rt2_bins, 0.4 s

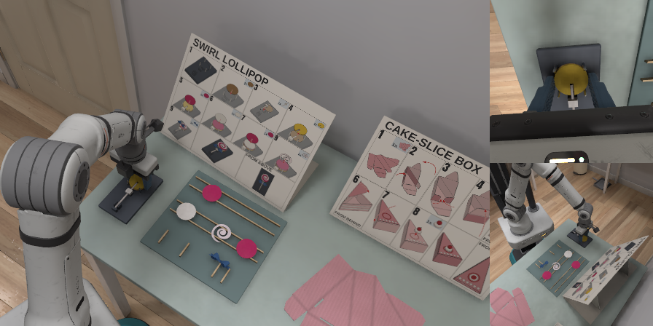R 402 300 28, 0 0 -100, 31 -95 0, 48. Camera 150 -272 1053, 41 36 -84, 75 -65 9

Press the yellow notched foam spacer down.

0 128 128 131 128 128 128 110
